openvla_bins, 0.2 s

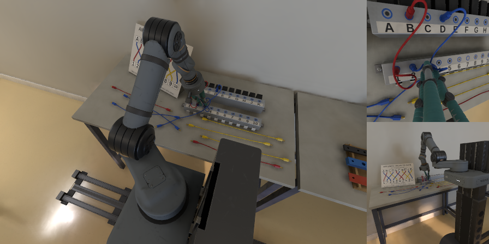R 106 -105 961, 35 44 83, 85 -52 -9, 17. Base. Camera 801, 0 -57 -82

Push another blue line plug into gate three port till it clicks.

128 130 131 128 128 128 0 128 128 128
